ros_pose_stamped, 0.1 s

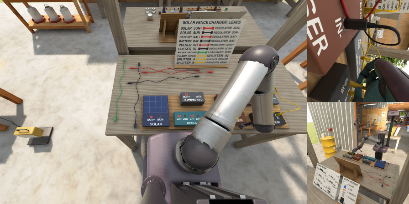R 304 -520 927, 0 -79 -61, 100 0 0, 1, tips 15 36 107, 18 58 107, 6 45 63, -10 43 56, -22 42 51. Base. Head 0 62. Camera 6 151 1643, 47 0 -88, 0 -100 0
pose: {position: {x: 0.3038, y: -0.5203, z: 0.9273}, orientation: {x: 0.634, y: 0.634, z: -0.310, w: 0.314}}
gripper: {position: 0.0005}
thumb: {thumb_x: 0.0151, thumb_y: 0.0361, thumb_z: 0.1071}
index: {index_x: 0.0184, index_y: 0.0578, index_z: 0.1072}
middle: {middle_x: 0.0061, middle_y: 0.0453, middle_z: 0.0628}
ring: {ring_x: -0.0100, ring_y: 0.0431, ring_z: 0.0560}
little: {little_x: -0.0220, little_y: 0.0418, little_z: 0.0506}
base: {forward: 0.0000, left: 0.0000, turn_left: 0.000}
head: {pan: -0.001, tilt: 1.081}

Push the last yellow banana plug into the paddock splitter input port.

pose: {position: {x: 0.3027, y: -0.5168, z: 0.9245}, orientation: {x: 0.635, y: 0.637, z: -0.309, w: 0.309}}
gripper: {position: 0.0000}
thumb: {thumb_x: 0.0211, thumb_y: 0.0571, thumb_z: 0.0931}
index: {index_x: 0.0237, index_y: 0.0361, index_z: 0.0886}
middle: {middle_x: 0.0061, middle_y: 0.0454, middle_z: 0.0627}
ring: {ring_x: -0.0103, ring_y: 0.0425, ring_z: 0.0559}
little: {little_x: -0.0216, little_y: 0.0419, little_z: 0.0505}
base: {forward: -0.0001, left: 0.0000, turn_left: 0.000}
